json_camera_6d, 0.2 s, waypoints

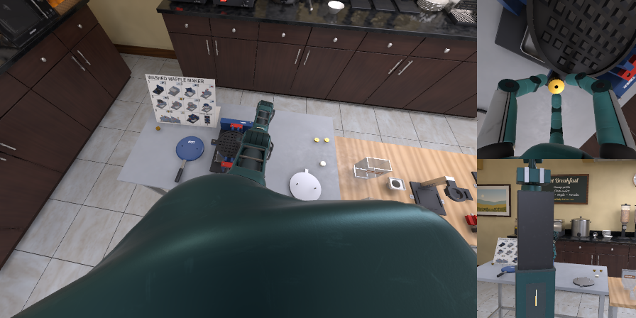R 72 -78 886, -13 33 94, 18 -92 35, 36, tips 0 -26 152, 23 13 153, -23 13 153. Base. Camera 902, 0 -43 -90
{"arm": {"position": [0.072, -0.078, 0.886], "rotation": [-0.975, -0.215, -0.058, 0.183, -0.920, 0.346], "gripper": 0.036, "thumb": [0.000, -0.026, 0.152], "index": [0.023, 0.013, 0.153], "middle": [-0.023, 0.013, 0.153]}, "base": [0.000, 0.000, 0.000]}

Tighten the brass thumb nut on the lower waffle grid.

{"arm": {"position": [0.072, -0.077, 0.886], "rotation": [-0.726, 0.582, -0.366, -0.667, -0.726, 0.168], "gripper": 0.036, "thumb": [0.000, -0.026, 0.152], "index": [0.023, 0.013, 0.153], "middle": [-0.022, 0.013, 0.153]}, "base": [0.000, 0.000, 0.000]}
